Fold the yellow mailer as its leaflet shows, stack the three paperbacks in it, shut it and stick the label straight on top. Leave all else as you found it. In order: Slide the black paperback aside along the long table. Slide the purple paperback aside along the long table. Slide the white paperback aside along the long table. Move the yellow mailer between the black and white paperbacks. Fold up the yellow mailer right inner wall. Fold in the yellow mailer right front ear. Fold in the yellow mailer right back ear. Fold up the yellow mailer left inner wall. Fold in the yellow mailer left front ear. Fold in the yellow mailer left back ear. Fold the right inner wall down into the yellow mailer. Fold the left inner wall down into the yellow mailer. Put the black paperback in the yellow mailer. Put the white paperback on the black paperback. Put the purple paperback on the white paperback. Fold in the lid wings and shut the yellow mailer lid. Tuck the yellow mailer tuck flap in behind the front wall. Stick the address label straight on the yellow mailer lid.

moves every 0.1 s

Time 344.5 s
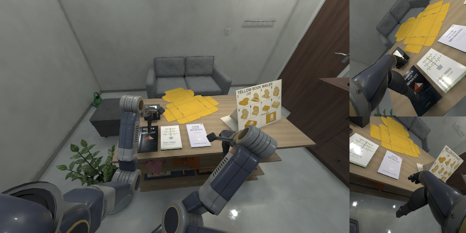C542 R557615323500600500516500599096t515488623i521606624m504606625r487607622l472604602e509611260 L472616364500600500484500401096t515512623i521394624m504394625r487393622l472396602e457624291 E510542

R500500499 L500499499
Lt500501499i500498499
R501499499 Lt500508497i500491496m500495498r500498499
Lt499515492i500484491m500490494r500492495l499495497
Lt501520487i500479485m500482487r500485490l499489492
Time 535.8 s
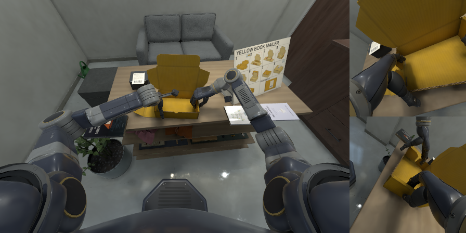C555 R535629360488599503401487505004t516535623i523554624m507554623r490544555l478542551e594601293 L484628355513599501518499402096t515523617i521384618m505383619r487382615l472386595e410586299 E500554

R498522499497500500500t501517495i499495498m499497499 Lr509513504
Rt501516495i499497498
Rt501515495i499497499m500498499r500500501 Lr509514504
Ri500498499m500499499 Lm489492496
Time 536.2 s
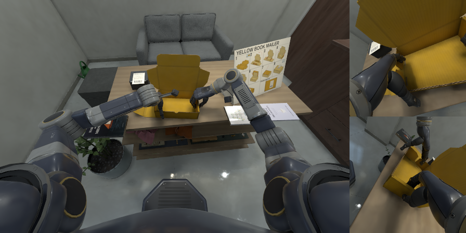C555 R535630360488599504401488504005t516534624i523554624m506554623r490544555l478542551e594601292 L484628355513599501518499402096t515523617i521384618m505384619r487382615l472386595e410586299 E500554

R499521498t500514496
Rm500499500
hold
Rt500514496m500499500
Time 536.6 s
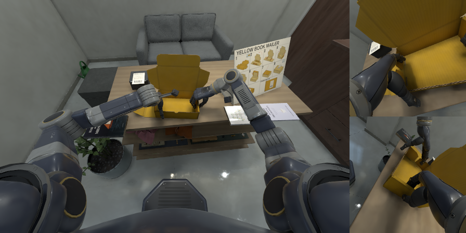C555 R535630360488599504401488504006t516533624i523554624m506554623r490544555l478542551e594601292 L484628355513599501518499402096t515523617i521384618m505383619r487382615l472386595e410586299 E500554

Lr509514504
Rt500513496i499499500
Lm488492495
Rt500514496i499498500 Lr510515504
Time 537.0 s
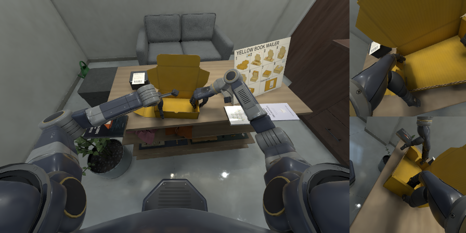C555 R535630360488599504401488504006t516533624i523554624m506554623r490544555l478542551e594601292 L484628355513599501518499402096t515523617i521384618m505383619r487382615l472386595e410586299 E500554

Rt502525491i499493497m499494497r500499502l500499501 L499496501
Rt504536483i498487494m499489494 L499490501
Rm499489494 L499484501r510515505
Rt503532485i498489495m499490495r500500502 L499479500m487491495
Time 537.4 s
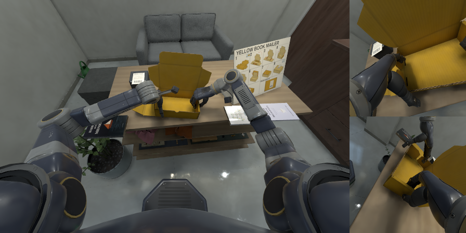C555 R535630360488599504401487504004t516535624i523553624m505553623r490543554l478541551e594601292 L484623355513599500518498402096t515523617i521384618m505384619r486381615l472386595e410584300 E500554

R498514498t501515495i499495498m500496498r500500501 L495470501501502499500e492485501
R499508498495500498500t500499500i499500500m501500500 L491462502503508498500r512516505e485482496
R499503498t500498500i500501500m501501500 L486464504506516497500m486489494e476489485
R499498497t501500500i500499500m500499500 L484474503509523497500r514517505e470498474
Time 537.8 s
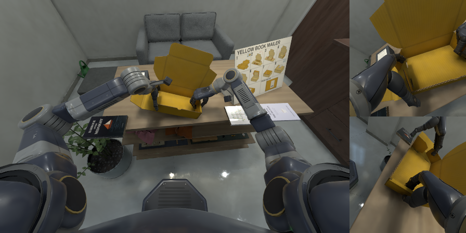C555 R535630358489599500401489505007t515532624i523554624m506555623r490543555l478541551e594600291 L481610355514599502503502400096t515523617i521384618m507386620r484381615l471386595e404578296 E500554

R499495497t501500500i500500499m500501500 L483481502510527496500m484487493e470504468
R500495497t501499500i500501500 L484485502510529496500m483487493r514517504e473506467
R500494498t500491500i501513501m500513501r500500503l500500501 L485487503511529496500m483487493r515515503
R501491500t500496500i501510501m500508502r500499504e503493504 L485488504511529496500m483489493
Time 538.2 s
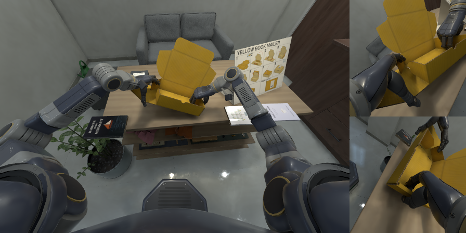C555 R535627358489599500401489505020t516527624i524561624m506562624r490543556l477541552e594599292 L474603357520597510456518412096t516523617i521384618m503380618r486388617l472386595e393579284 E500554

R500485500t499493500i500514501m500511502r500498507l501498505e504490505 L485489504510529496500t499500500r514510502
R500477499t499497500i500507500r500499504l501499504 L485488504510528496500m485494495r514509501
R499472499i500503500r500497506l501500502 L485488503510528495500t497499500m486494495r515508501
R498471500500502500500r500498507l500500502 L486489503510528496500m486495496r515507501
